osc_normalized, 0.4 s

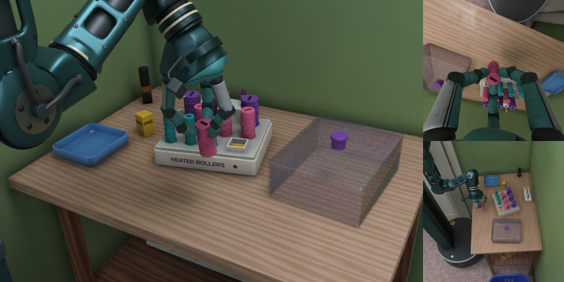R 328 -94 964, 15 0 -99, 27 96 4, 23, tips 0 -19 152, 17 10 152, -18 10 152. Camera -260 -420 1309, 77 41 -49, 44 -89 -5

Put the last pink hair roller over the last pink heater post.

[0.294, 0.247, 0.085, -0.093, -0.008, 0.696, 0.89, 0.000, 0.000, 0.000, 0.000, 0.000, 0.000, 0.000, 0.000, 0.000]
